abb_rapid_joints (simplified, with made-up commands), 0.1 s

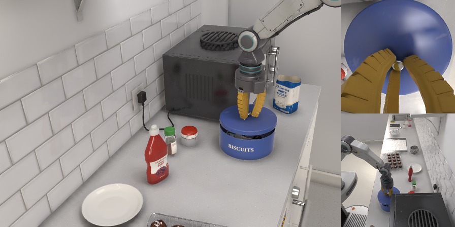R joints 0 40 95 46 -110, 514 -3 114, 0 0 -100, -94 -34 0, 16. Torso joints 487. Camera 85 946 689, 54 -69 -48, -81 -59 -5
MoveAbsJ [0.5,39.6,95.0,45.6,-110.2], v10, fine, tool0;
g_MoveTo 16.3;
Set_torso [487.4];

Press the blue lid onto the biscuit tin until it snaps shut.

MoveAbsJ [0.4,39.6,94.9,45.6,-110.3], v10, fine, tool0;
g_MoveTo 10.8;
